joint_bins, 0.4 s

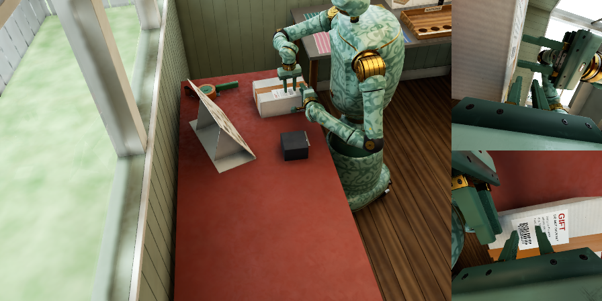R joints 75 20 -73 119 120 -129 44, 365 -25 128, -2 9 -100, 99 11 -1, 35. L joints 4 34 -33 129 111 -45 33, 309 -4 143, 11 -99 1, 1 1 100, 20. Torso joints 293. Base. Camera 665 1627 1353, 3 -72 -70, -99 6 -11

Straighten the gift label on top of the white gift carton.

129 119 131 109 127 126 121 150 118 147 141 146 138 131 130 57 128 128 128 128
